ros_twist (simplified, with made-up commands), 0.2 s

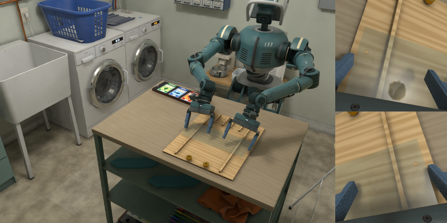R 721 -59 38, 61 9 -78, -4 -99 -15, 110. L 722 139 39, 61 -12 -78, 1 -99 16, 110. Base. Camera 1799 434 875, -72 -44 -53, -52 85 1

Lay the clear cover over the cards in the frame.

right_twist: {linear: {x: 0.000, y: 0.001, z: 0.031}, angular: {x: 0.00, y: 0.00, z: 0.00}}
right_gripper: {position: 0.110}
left_twist: {linear: {x: -0.003, y: -0.001, z: 0.028}, angular: {x: 0.00, y: 0.00, z: 0.00}}
left_gripper: {position: 0.110}
cmd_vel: {linear: {x: 0.000, y: 0.000}, angular: {z: 0.00}}
